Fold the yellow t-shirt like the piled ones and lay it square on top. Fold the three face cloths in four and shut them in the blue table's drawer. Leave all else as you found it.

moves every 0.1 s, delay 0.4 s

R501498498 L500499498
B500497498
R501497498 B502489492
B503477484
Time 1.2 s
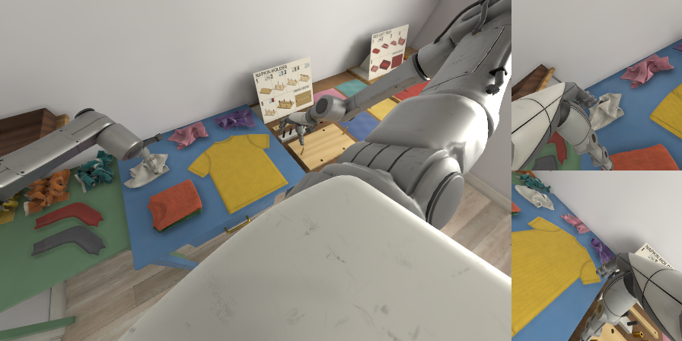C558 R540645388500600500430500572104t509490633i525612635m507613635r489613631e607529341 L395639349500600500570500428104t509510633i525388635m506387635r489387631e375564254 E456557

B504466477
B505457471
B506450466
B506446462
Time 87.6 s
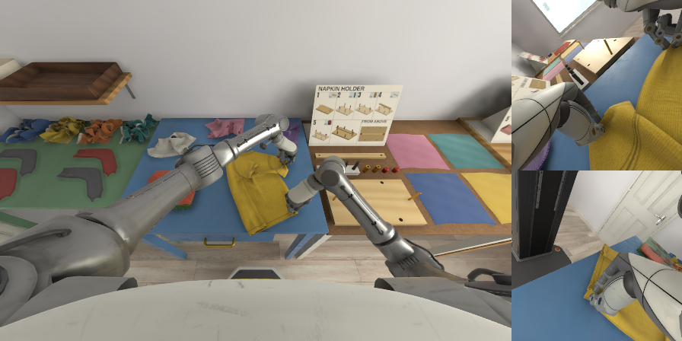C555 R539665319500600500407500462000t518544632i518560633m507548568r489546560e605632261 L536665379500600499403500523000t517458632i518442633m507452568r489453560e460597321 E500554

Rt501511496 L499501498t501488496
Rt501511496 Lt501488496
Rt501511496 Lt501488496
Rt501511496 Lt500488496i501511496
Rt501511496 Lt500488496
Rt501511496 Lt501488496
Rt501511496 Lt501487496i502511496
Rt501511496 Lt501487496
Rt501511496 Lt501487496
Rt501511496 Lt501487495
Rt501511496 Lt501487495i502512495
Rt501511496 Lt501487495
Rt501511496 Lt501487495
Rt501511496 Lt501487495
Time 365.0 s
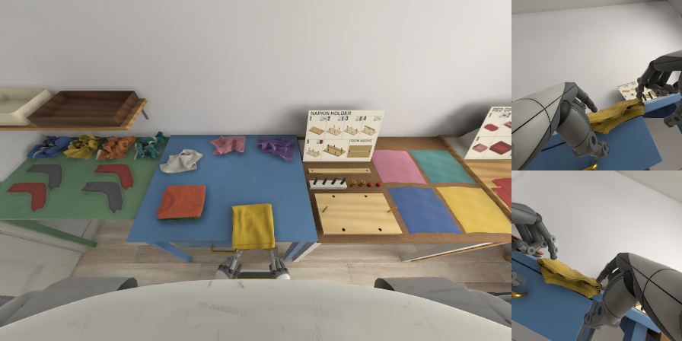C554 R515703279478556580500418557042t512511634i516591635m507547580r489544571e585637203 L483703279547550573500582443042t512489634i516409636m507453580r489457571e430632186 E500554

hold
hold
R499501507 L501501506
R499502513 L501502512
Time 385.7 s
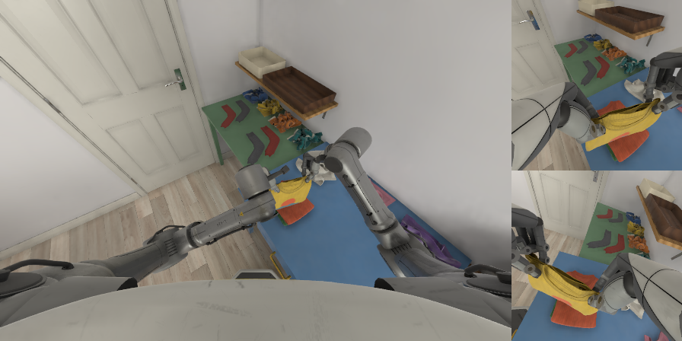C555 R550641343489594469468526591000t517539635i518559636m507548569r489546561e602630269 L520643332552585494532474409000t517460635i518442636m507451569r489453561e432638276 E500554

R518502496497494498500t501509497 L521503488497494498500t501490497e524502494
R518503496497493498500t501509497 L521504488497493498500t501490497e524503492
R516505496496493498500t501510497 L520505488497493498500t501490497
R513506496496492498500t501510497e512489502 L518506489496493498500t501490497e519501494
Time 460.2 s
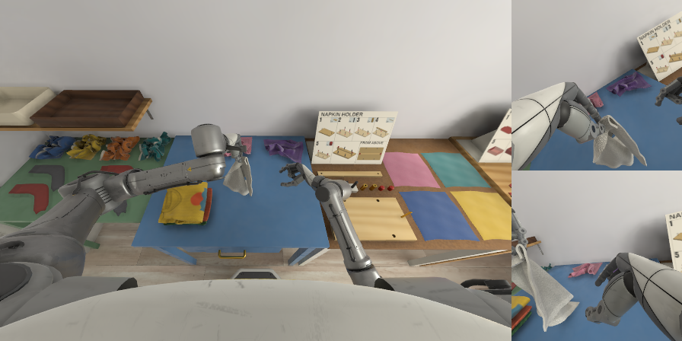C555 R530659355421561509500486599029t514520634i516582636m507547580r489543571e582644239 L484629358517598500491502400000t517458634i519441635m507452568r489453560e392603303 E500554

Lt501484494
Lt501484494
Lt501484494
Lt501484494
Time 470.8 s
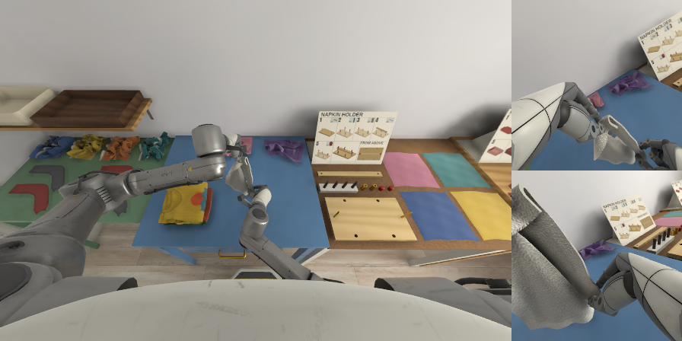C555 R496674348454567559579500561000t517539634i517562635m507547580r489543571e558647240 L484629358517598500491502400000t517458634i519441635m507452568r489453560e392603303 E500554

Rt501505500i501494500 Lt501484494
Rt501506500i501493499 Lt501484494
Rt501507499i501493498 Lt501484494
Rt501509499i501492498 Lt501484494
Rt502510497i502489497m500500499r500500499 Lt501484494
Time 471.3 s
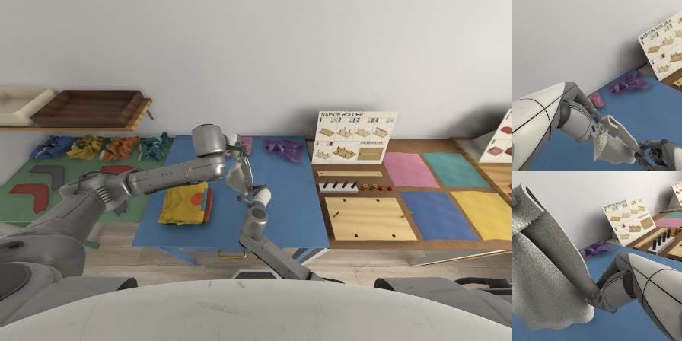C555 R496674348455567559579499561000t517541635i517560636m507548580r489543572e558647240 L484629358517598500491502400000t517458634i519441635m507452568r489453560e392603303 E500554

Rt502516494i503483494m500500496r500500497 Lt501484494
Rt503522491i504476491 Lt501484494
Rt503524491m500500496r500500497 Lt501484494
Rt503524491m500500497r500500497 Lt501484494
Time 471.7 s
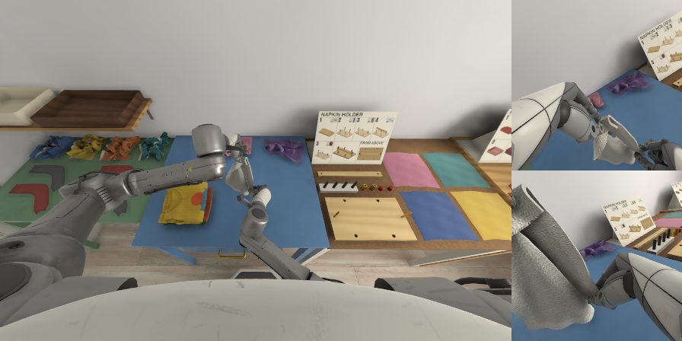C555 R496674348455567559579500561000t517542636i517560637m507547581r489543572e558647240 L484629358517598500491502400000t517458634i519441635m507452568r489453560e392603303 E500554

Rt503524491m500500497r500500497 Lt501484494
Rt503524491m500500497r500500497 Lt501484494
Rt503524492m500500497r500500497 Lt501484494
Rt503524492m500500497r500501497 Lt501484494
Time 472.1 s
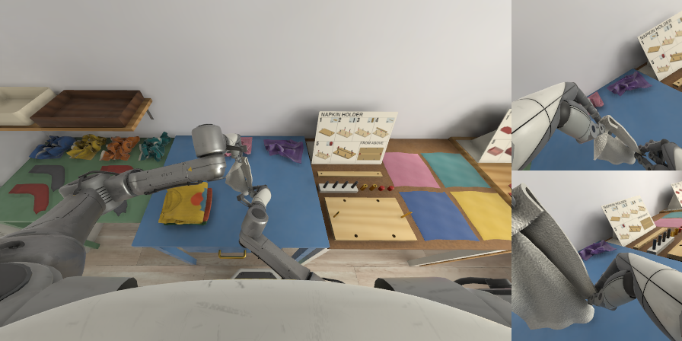C555 R496674348455567559579500561000t517541636i518557636m507547576r489543569e558647240 L484629358517598500491502400000t517458634i519441635m507452568r489453560e392603303 E500554

Rt503524491m500500497r500501497 Lt501484494
Rt503524491m500500497r500501497 Lt501484494
Rt503524491m500501497r500501498 Lt501484494
Rt503524491 Lt501484494
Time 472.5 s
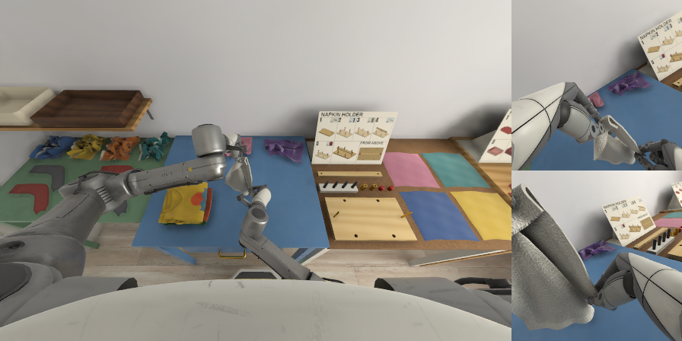C555 R496674348455567559579500561000t517541636i518557636m507547573r489544565e558647240 L484629358517598500491502400000t517458634i519441635m507452568r489453560e392603303 E500554

Rt503524491r500502499 Lt501484494
Rt503524491 Lt501484494
R503499499500499500500t503524491 L501499499500502500500t501484494
R509497500498495498500t503524491e518499510 L501500499501506500500t501484494
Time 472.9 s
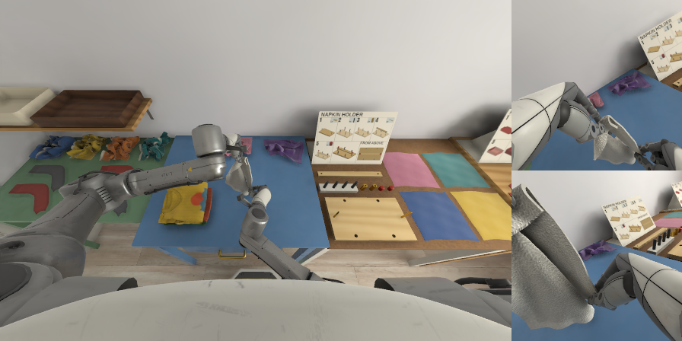C555 R496674348455567559579500561000t517541636i518557636m507548568r489545561e558647240 L484629358517598500491502400000t517458634i519441635m507452568r489453560e392603303 E500554

R514495501496492496500t503524491e531498518 L501501499502511500500t501484494
R517494501495491495500t503524491 L501502499502513500500t501484494
R518493502495491496500t503524491e521498507 L501502499502513500500t501484494
R517492502495491495500t503524491e518497505 L501502499502513500500t501484494
R517491502495491495500t503524491e521496510 L501502499503513500500t502484494
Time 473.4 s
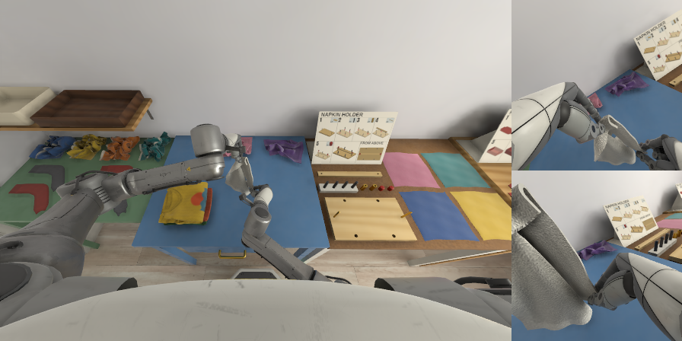C555 R498674349454569556576499565000t517541636i518557636m507548568r489547560e561647241 L485630358517598500485503401000t517458634i519441635m507452568r489453560e391602303 E500554

R517490502495491495500t503524491 L501502499503513500500t502484494
R517490503495491495500t503524491 L501502499502513500500t502484494
R516490503496491495500t503524491 L501501499502514500500t502484494e490486501
R516490504496491494500t503524491 L501501499502514500500t502484494
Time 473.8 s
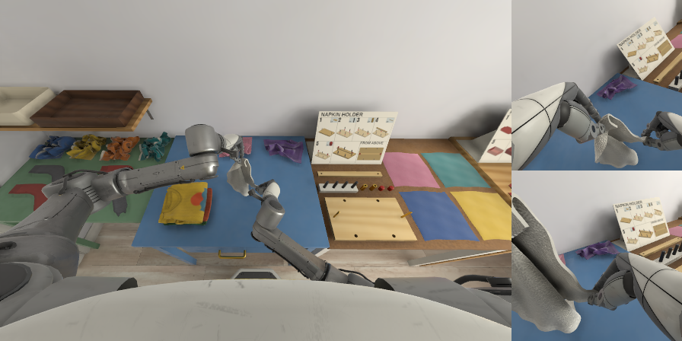C555 R505672349452576544567499574000t517541636i518557636m507548568r489547560e572646245 L485631358517599500466505406000t517458634i519441635m507452568r489453560e386599301 E500554

R515489504496491493500t503524491 L501501499502513500500t502484494
R515488504497491493500t503524491 L501501499502513500500t501484494
R515487504497491493500t503524491 L501501499502513500500t501484494
R515486504497491493500t503524491 L501501499502513500500t501484494
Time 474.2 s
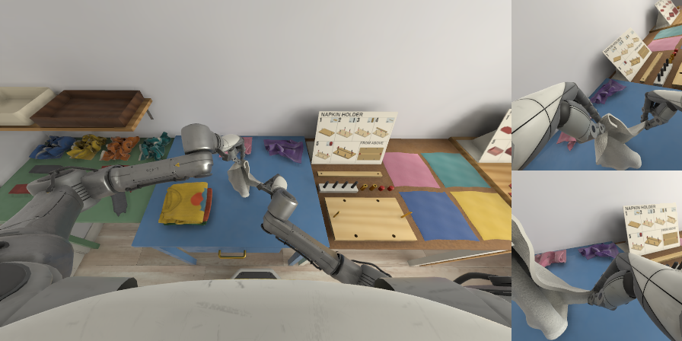C555 R512668350453582532557500582000t517541636i518557636m507548568r489547560e581643250 L485632358516599500448508415000t517458634i518441635m507452568r489453560e382595301 E500554

R515485505496491493500t503524491e522485524 L501501499502513500500t501484494
R514485505496491493500t503524491e521484525 L501501498502513500500t501484494
R513485505497491493500t503524491e518485524 L501501499502513500500t501484494
R511485504497491493500t503524491e516485522 L501501499502514500500t501484494
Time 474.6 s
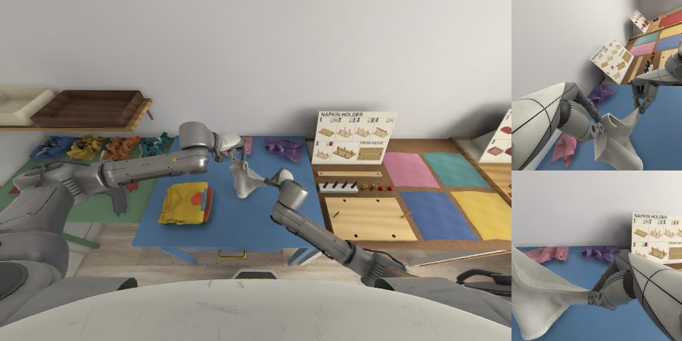C555 R518663352458588522545499589000t517541636i518557636m507548568r489547560e590639257 L485633358516599500433511427000t517458634i518441635m507452568r489453560e380590302 E500554

R509484504497491493500t503524491 L501501499502514500500t501484494
R508483504497491493500t503524491 L501501499502513500500t501484494
R507482503498492493500t503524491 L501501498502513501500t501484494
R507481503499492492500t503524492 L501501499502513501500t501484494
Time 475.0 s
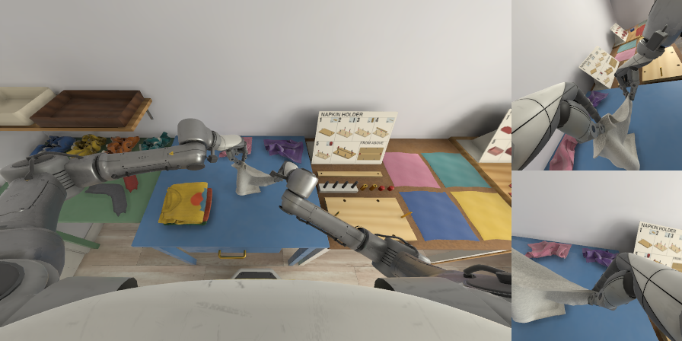C555 R524658354466593513533499594000t517541636i518557636m507548568r489547560e599633266 L485634358516599500420513442000t517458634i518441635m507452568r489453560e378584304 E500554

R507481503499492492500t503524492 L501502499502513500500t501484494
R506480503499492493500t503524491 L501502499502513500500t501484494
R505480503499492493500t503524491 L501501498502514501500t501484494
R504480502499492492500t503524491 L500501498502514501500t501484494
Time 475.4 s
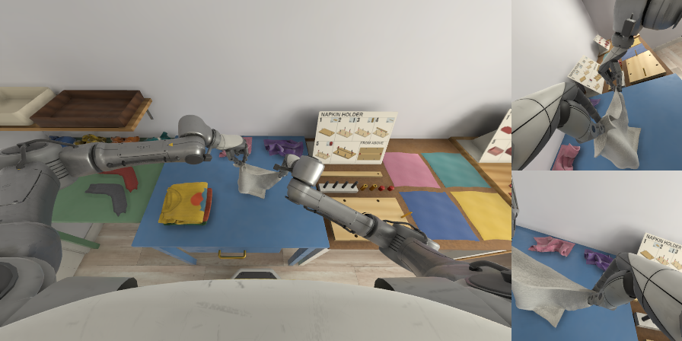C555 R528651355474596506521500598000t517541636i518557636m507548568r489547560e604627275 L486635358515599500410513459000t517458634i518441635m507452568r489453560e378578307 E500554

R502479502499492492500t503524491e505480523 L501501499502513501500t501484494
R501480502499493493500t503524491 L501502499501512501500t501484494e509491510
R501487501499496496500t503524491 L501500498501508500500t501484494
Rt503524491 Lt501484494
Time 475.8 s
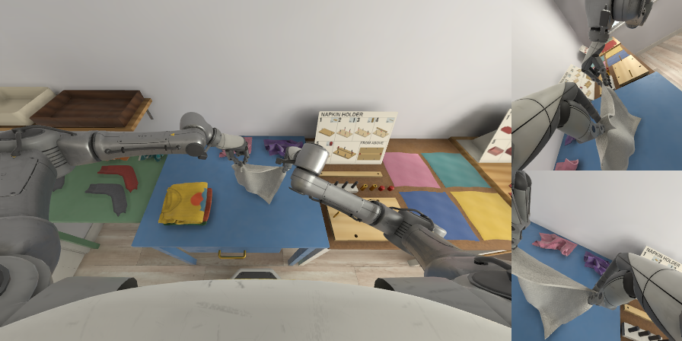C555 R531643357485599502509499600000t517541636i518557636m507548568r489547560e607621282 L486636358514599500403514478000t517458634i518441635m507452568r489453560e379571311 E500554

Rt503524491 Lt501484494
Rt503524491 Lt501484494
Rt503524491 L500499499t501484494
Rt503524491 Lt501484494
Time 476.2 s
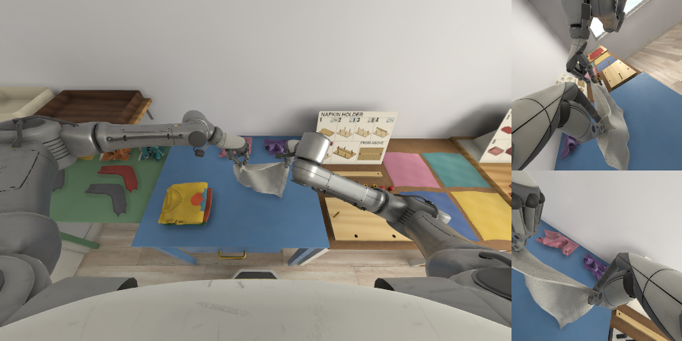C555 R531637357493600500501500600000t517541636i518557636m507548568r489547560e609614290 L486637357514599500401514492000t517458634i518441635m507452568r489453560e382567313 E500554

Rt503524491 Lt501484494
Rt503524491 Lt501484494
Rt503524491 Lt501484494
R500499498500499500500t503524491 Lt501484494
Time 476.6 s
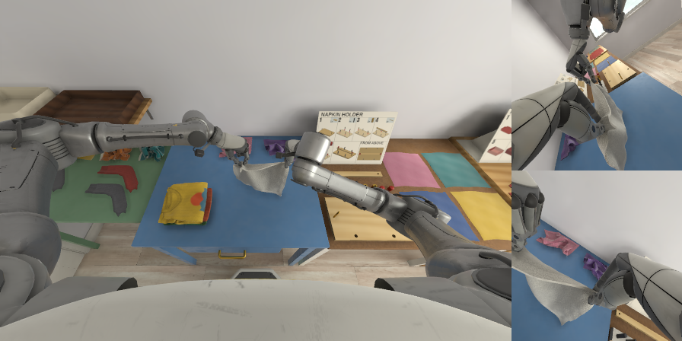C555 R531637357493600500501500600000t517541636i518557636m507548568r489547560e609614290 L486637358514599500401514492000t517458634i518441635m507452568r489453560e382567314 E500554

Rt503524491 Lt501484494
Rt503524491 Lt501484494
Rt503524491 Lt501484494
Rt503524491 Lt501484494
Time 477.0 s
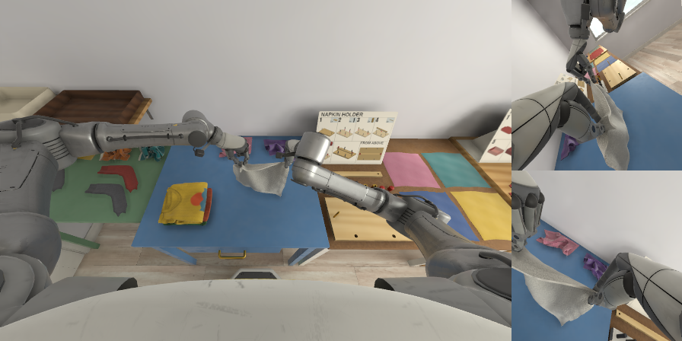C555 R531637357493600500501500600000t517541636i518557636m507548568r489547560e609614290 L486637358514599500401514492000t517458634i518441635m507452568r489453560e382567314 E500554

Rt503524491 Lt501484494
Rt503524491 Lt501484494
Rt503524491 Lt501484494
Rt503524491 Lt501484494
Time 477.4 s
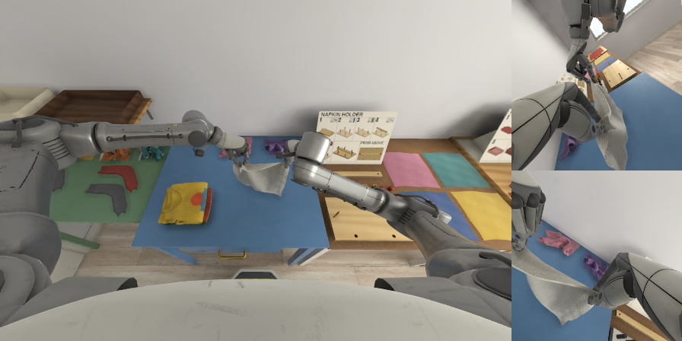C555 R531637357493600499500501600000t517541636i518557636m507548568r489547560e609614290 L486637358514599500401514492000t517458634i518441635m507452568r489453560e382567314 E500554

Rt503524491 Lt501484494
Rt503524491 Lt501484494
Rt503524491 Lt501484494
Rt503524491 Lt501484494
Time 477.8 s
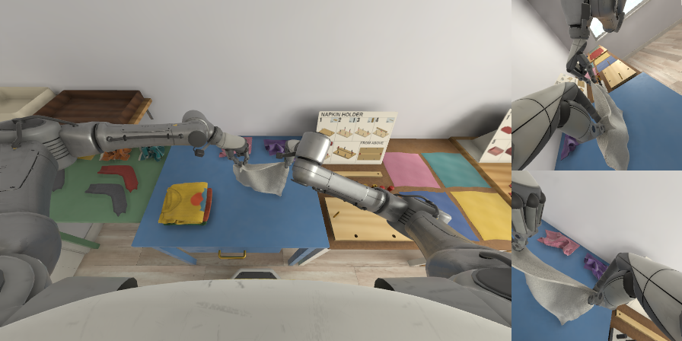C555 R531637357493600499500501600000t517541636i518557636m507548568r489547560e609614290 L486637358514599500401514492000t517458634i518441635m507452568r489453560e382567314 E500554

R500498497t503524491 L500498496499500500500t501484494
R500495490t503524491 L500496487497500500500t501484494
R500492482t503524491 L500495478495500500500t501484494
R500491478t503524491 L500494475494500501500t501484494
R500491478t503524491 L500494474493500501500t501484494
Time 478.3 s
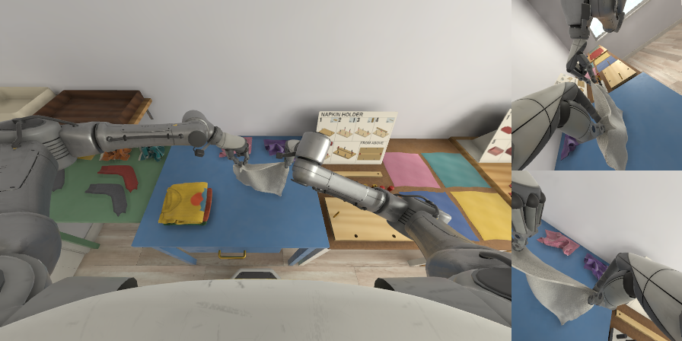C555 R531637357493600499500501600000t517541636i518557636m507548568r489547560e609614290 L486637358514599500401514492000t517458634i518441635m507452568r489453560e382567314 E500554

R500492479t503524491 L500495475493500500500t501484494e498496499
R500493480t503524491 L500496475492500500500t501484494e496495498
R500494479t503524491 L500496476492500500500t501484494
R500495479t503524491 L500497475491500500500t501484494
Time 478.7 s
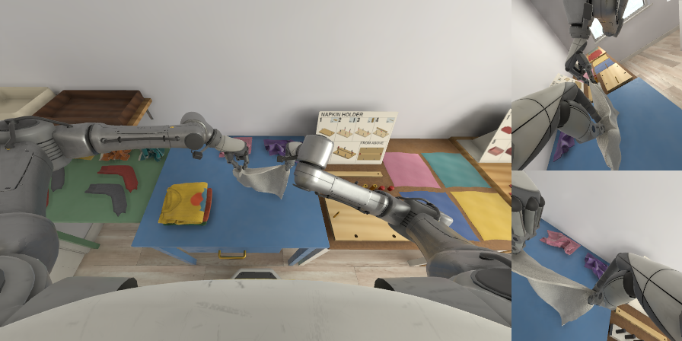C555 R531634351493600500500500600000t517541636i518557636m507548568r489547560e610615288 L486635350514599494401513491000t517458634i518441635m507452568r489453560e380566312 E500554

R500496478t503524491 L500499474490500500500t501484494
R500498478t503524491 L500500475491500500500t501484494
R500500479t503524491 L501502475492500500500t501484494
R499502480500499500500t503524491e496511487 L501504475491500500500t501484494
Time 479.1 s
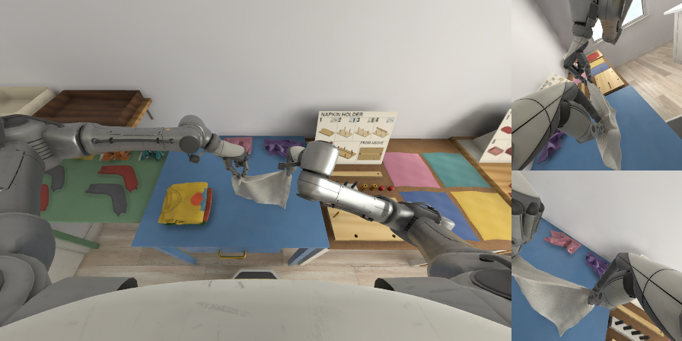C555 R531632343493600500500500600000t517541636i518557636m507548568r489547560e610616286 L486633340513598483401512489000t517458634i518441635m507452568r489453560e378564311 E500554

R499504480t503524491e476534469 L500507477491500500500t501484494
R500506484499500500500t503524491e461545458 L500509482491501500500t501484494
R501509495497501500500t503524491e470529473 L500511494491501500500t501484494
R500511506496500499500t503524491 L500512508492500500500t501484494
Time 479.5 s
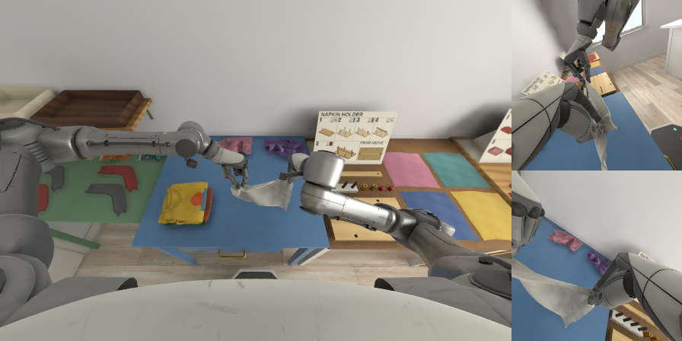C555 R531631334493600500500500600000t517541636i518557636m507548568r489547560e611618282 L486634329514595471401510488000t517458634i518441635m507452568r489453560e376565310 E500554

R501512515495500499500t503524491 L500511519493500500500t501484494
R501511519496500500500t503524491 L501509524495500500500t501484494
R501509520497500500500t503524491 L501508524497500500500t501484494
R500509518497500500500t503524491 L501508522498500501500t501484494e515507510
